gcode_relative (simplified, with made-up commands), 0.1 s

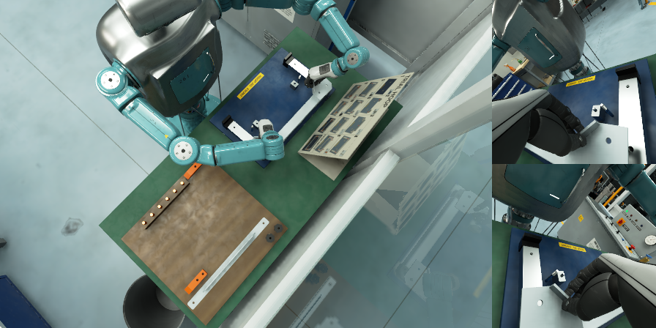R 483 25 116, 0 0 -100, -71 71 0, 0, tips 15 39 124, 21 53 125, 4 53 125. L 484 338 114, 0 0 -100, 70 71 0, 0, tips 15 -39 124, 22 -53 126, 4 -54 125. Base. Camera 680 -293 1201, -15 17 -97, 74 67 0

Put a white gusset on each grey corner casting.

T2 G91 G1 X0.0 Y0.0 Z0.0 A0.0 B0.0 C0.0 S0.3
M100 (base) -0.7 2.9 0.1
